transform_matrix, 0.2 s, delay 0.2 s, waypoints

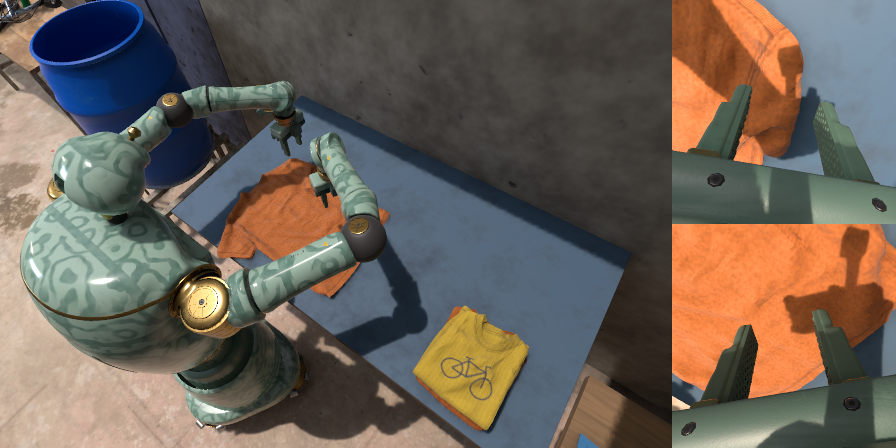R 526 -168 130, -1 0 -100, 86 -50 -1, 44. L 632 92 105, 0 0 -100, 100 1 0, 50. Base. Camera 73 -610 1020, 37 37 -85, 61 -79 -8
right matrix: 0.503 0.864 -0.010 0.526 0.864 -0.503 0.004 -0.168 -0.002 -0.010 -1.000 0.130; gripper: 0.044
left matrix: -0.014 1.000 -0.002 0.632 1.000 0.014 -0.001 0.092 -0.001 -0.002 -1.000 0.105; gripper: 0.050
base: 0.000 0.000 0.000

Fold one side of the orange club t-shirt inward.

right matrix: 0.366 0.931 -0.007 0.557 0.931 -0.366 0.000 -0.199 -0.002 -0.006 -1.000 0.117
left matrix: -0.006 1.000 -0.002 0.635 1.000 0.006 0.001 0.086 0.001 -0.002 -1.000 0.100
